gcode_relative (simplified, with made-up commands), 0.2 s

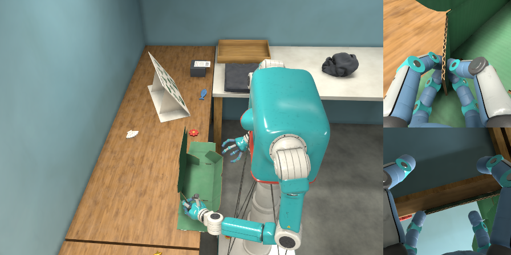R 199 -232 807, 76 19 -62, 44 55 71, 90, tips 0 -53 123, 50 0 123, 0 51 123, -50 0 123. L 392 140 860, 64 -68 -35, -40 -68 61, 0, tips 0 5 121, 9 0 121, 0 -8 122, -7 0 122. Base. Camera 249 984 2102, 9 -74 -67, -100 -8 -4

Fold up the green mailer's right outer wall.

T1 G91 G1 X9.2 Y1.2 Z-26.2 A0.7 B-2.8 C0.1 S90.1
